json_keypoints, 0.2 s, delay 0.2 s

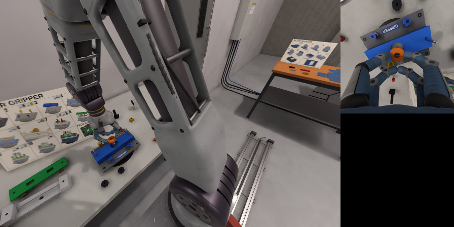R 706 70 112, 0 0 -100, 33 94 0, 27, tips 18 -21 147, 18 22 146, -18 7 141, -18 -6 142. Base. Camera 258 129 564, 51 -54 -66, -73 -69 0
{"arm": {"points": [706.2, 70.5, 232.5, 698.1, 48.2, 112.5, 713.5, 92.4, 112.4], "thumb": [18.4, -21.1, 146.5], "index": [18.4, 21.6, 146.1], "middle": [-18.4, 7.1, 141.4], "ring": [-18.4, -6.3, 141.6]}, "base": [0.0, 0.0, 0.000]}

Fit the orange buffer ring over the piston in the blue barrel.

{"arm": {"points": [706.8, 72.4, 222.8, 700.8, 55.2, 103.1, 711.5, 85.6, 102.5], "thumb": [18.4, -8.7, 142.4], "index": [18.4, 3.8, 140.1], "middle": [-18.4, 4.6, 140.4], "ring": [-18.4, -3.8, 140.6]}, "base": [0.0, 0.2, 0.000]}
